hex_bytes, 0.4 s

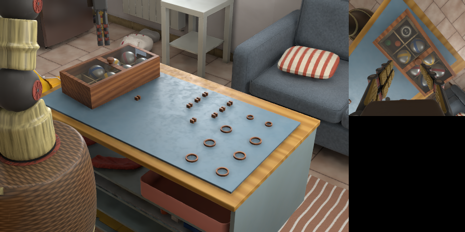R -278 798 1805, 0 100 1, -15 0 99, 70. Base. Camera 1045, 0 54 84, 100 0 0

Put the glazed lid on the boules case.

800814803800800800789800800800
